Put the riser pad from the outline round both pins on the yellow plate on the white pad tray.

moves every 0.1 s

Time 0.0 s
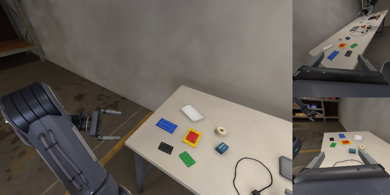C537 R619629305437531571572487569110e607564223 L465629363596525515503541409110e433554310

R500499499 L500499499500500500460
L506501501499499501460
L515503504498497503460
L528507509495494506500
L541511513492490509500
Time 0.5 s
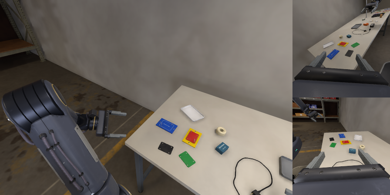C537 R619629305437531571572488569110e608564223 L474631366593531519506536407090e436553310

L548513514490488510471
L548514514490488510500
L546515514489487510500
L546516513488486510500
L545516512489485509500
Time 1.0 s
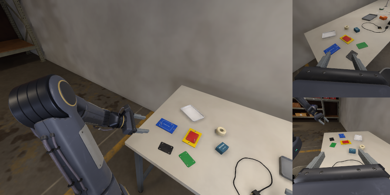C537 R619629305437531571572488569110e607563223 L499640374580552530523520405068e444548307

L546517512489485507500
L546518512489485506500
L546518512489484506500
L541516510491486505500
L532512507494489503500e499516528
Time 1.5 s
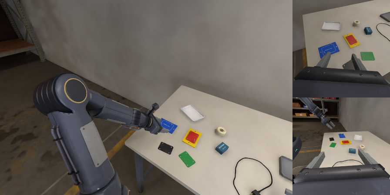C537 R619629305437531571572488568110e607563223 L522649379565566538545506411068e445552318

L526511505496491502500e487525530
L523511504496491502500e479535534
L528513506495490502500e486543541
L538515509495486502500e506544549
L548521507495484502500e527546553
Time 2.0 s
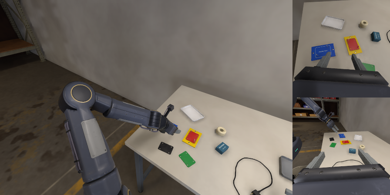C537 R619629305437531571572488568110e607564223 L539657383554572544562501422068e441570337

L550523506497484501500
L546524504498485501500
L545525502499486502500
L540522500499489502500
L530518499500493501500
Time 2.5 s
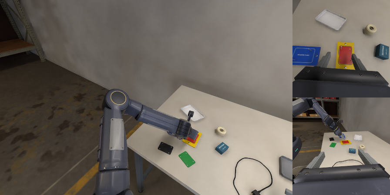C537 R618629304437531571572488568110e607563222 L562669384541575552579500439068e465590356

L519512499
L510507499500499500500
L505502499
hold
hold
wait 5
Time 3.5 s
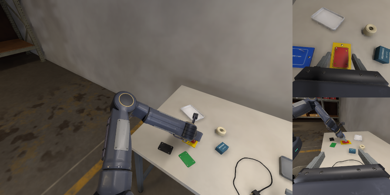C537 R618629304437531571572488569110e607563222 L566672384540575553580500440068e472594358

L499499499
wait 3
L501505502
L503512504501499500500
L504515503
L502512501
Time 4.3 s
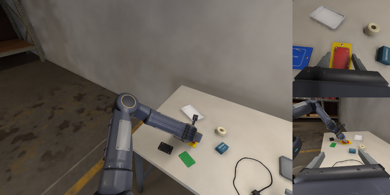C537 R618629304437531571572488569110e607563222 L567676385539575554581501441068e474597359

L501507500
L500504500
hold
hold
L499500499500500500460
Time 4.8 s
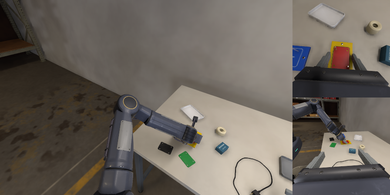C537 R618629304437531571572488569110e607563222 L568679385539575554581500441068e475599360

L499500499500500500460
L499500499500500500460
L499500500500500500460
L499500500500500500490
L499500500500500500490
L499500500500500500490
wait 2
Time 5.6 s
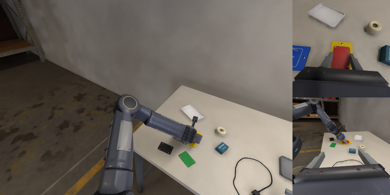C537 R618629305437531571572488569110e607563223 L567679386540574554580500441054e475599360

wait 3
L499496499
L499492498
L500487499
L500484499
L500481499
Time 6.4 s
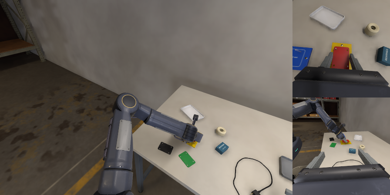C537 R618629304437531571572488569110e607563222 L567675385539575554580500441054e474596359

L500479501e496490497
L502476509500502500500e495489496
L505475520500503500500e496492497
L510480532500505500500
L513488542500506500500
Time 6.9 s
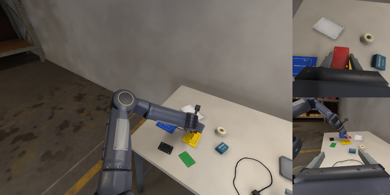C537 R618629305437531571572488569110e607563223 L570664393541575552578501437054e473592357

L514495546500508499500
L514497547500508499500
L513498547500509499500
L514499546501509500500
L514503546501508500500
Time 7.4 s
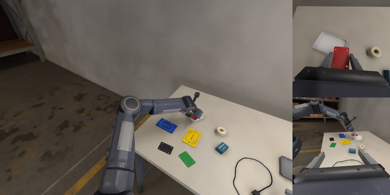C537 R618629304437531571572488568110e607563222 L578662418549575545568500426054e479603360

L514508543501508500500
L511517536501507500500
L508522525500506500500
L504521513
L501515504501502500500
